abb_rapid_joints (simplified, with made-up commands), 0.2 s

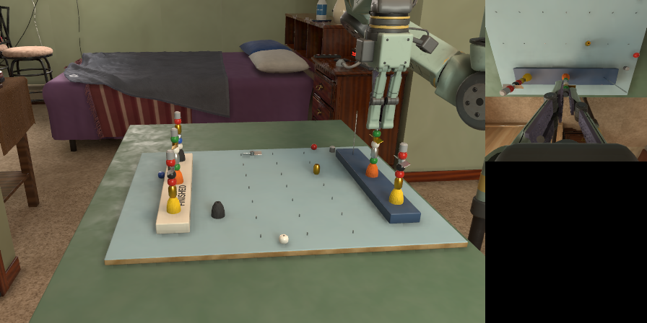R joints 65 107 -51 135 -49 102 -100, 474 45 140, 0 0 -100, 1 -100 0, 9. Torso joints 601. Base. Camera 774 783 355, -7 -93 -37, -100 8 0
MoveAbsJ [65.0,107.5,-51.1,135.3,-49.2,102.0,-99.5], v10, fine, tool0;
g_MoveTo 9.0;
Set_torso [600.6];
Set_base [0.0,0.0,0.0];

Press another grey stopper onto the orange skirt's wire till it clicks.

MoveAbsJ [65.0,107.2,-51.4,135.7,-49.6,101.8,-99.5], v20, fine, tool0;
g_MoveTo 0.0;
Set_base [-0.1,0.0,0.0];
